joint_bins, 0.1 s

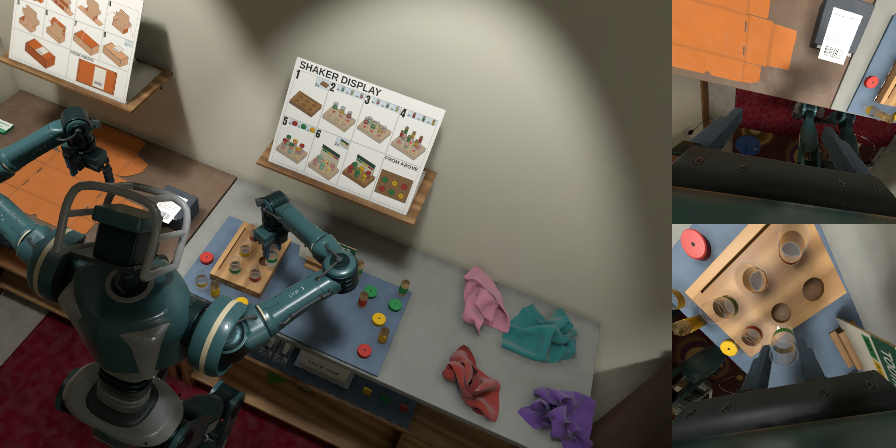R joints 100 35 -104 99 -83 81 -6, 463 -137 136, -1 0 -100, 93 -36 0, 35. L joints 109 79 -78 117 -71 115 -137, 332 361 302, 0 0 -100, 0 -100 0, 110. Torso joints 331. Base. Camera -507 -572 1566, 62 16 -77, 39 -91 12

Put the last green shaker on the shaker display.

126 124 128 124 127 126 128 58 128 128 128 128 128 128 128 255 128 128 128 128
